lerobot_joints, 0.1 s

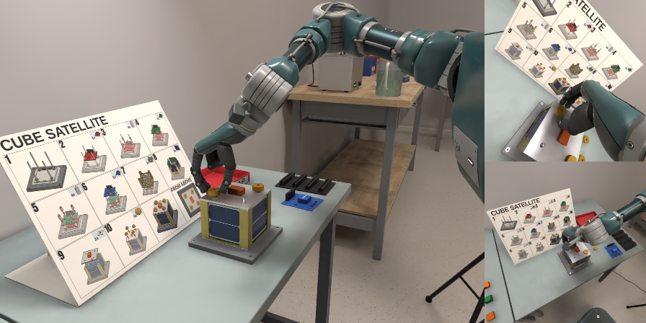R joints 109 38 -118 119 56 -68 97, 526 -73 127, 0 1 -100, 100 -10 0, 24, tips 14 28 124, 23 67 126, 6 67 125, -10 42 57, -22 41 52. Torso joints 630. Base. Camera 269 620 420, 26 -91 -31, -96 -27 -1
{"j1.pos": 109.5, "j2.pos": 38.5, "j3.pos": -118.1, "j4.pos": 119.1, "j5.pos": 56.2, "j6.pos": -68.0, "j7.pos": 96.6, "grip.pos": 25, "thumb_x.pos": 14.0, "thumb_y.pos": 28.1, "thumb_z.pos": 123.8, "index_x.pos": 23.1, "index_y.pos": 67.1, "index_z.pos": 125.8, "middle_x.pos": 6.4, "middle_y.pos": 67.2, "middle_z.pos": 125.4, "ring_x.pos": -9.8, "ring_y.pos": 41.8, "ring_z.pos": 56.9, "little_x.pos": -21.9, "little_y.pos": 40.8, "little_z.pos": 52.1, "t1.pos": 630.0, "forward.pos": 0.0, "left.pos": 0.0, "turn_left.pos": 0.0}

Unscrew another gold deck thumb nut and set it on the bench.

{"j1.pos": 107.4, "j2.pos": 29.2, "j3.pos": -115.1, "j4.pos": 113.5, "j5.pos": 64.4, "j6.pos": -86.5, "j7.pos": 120.3, "grip.pos": 25, "thumb_x.pos": 14.2, "thumb_y.pos": 27.9, "thumb_z.pos": 123.9, "index_x.pos": 23.8, "index_y.pos": 67.7, "index_z.pos": 125.6, "middle_x.pos": 6.4, "middle_y.pos": 67.6, "middle_z.pos": 125.3, "ring_x.pos": -9.8, "ring_y.pos": 39.8, "ring_z.pos": 59.9, "little_x.pos": -21.9, "little_y.pos": 40.8, "little_z.pos": 55.1, "t1.pos": 629.4, "forward.pos": 0.0, "left.pos": 0.0, "turn_left.pos": 0.0}
